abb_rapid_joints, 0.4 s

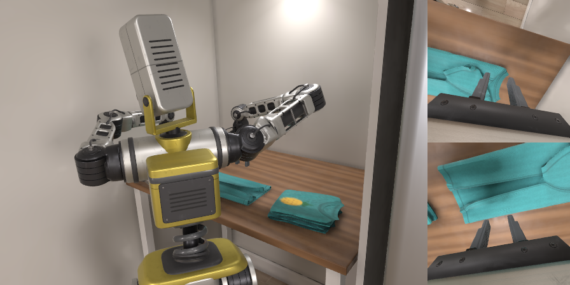R joints 140 66 -145 120 -77 74 98, 364 -310 902, 0 0 -100, 82 58 1, 39. L joints 98 -4 -104 52 106 -84 -1, 527 -36 893, -1 0 -100, 82 58 -1, 39. Torso joints 338. Base. Camera -886 114 1424, 92 -23 -31, -26 -96 -6
T_ROB_R: MoveAbsJ [140.0,65.7,-144.9,120.3,-77.5,74.2,98.4], vmax, fine, tool0;
T_ROB_R: g_MoveTo 38.7;
T_ROB_L: MoveAbsJ [98.1,-3.8,-104.4,52.0,105.9,-83.8,-1.0], vmax, fine, tool0;
T_ROB_L: g_MoveTo 38.5;
Set_torso [338.4];
Set_base [0.0,0.0,0.0];

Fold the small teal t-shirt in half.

T_ROB_R: MoveAbsJ [144.0,72.3,-147.0,122.9,-80.4,78.4,100.0], vmax, fine, tool0;
T_ROB_L: MoveAbsJ [97.2,-8.5,-103.3,47.2,105.2,-84.2,-3.6], vmax, fine, tool0;
Set_base [0.0,0.0,2.2];
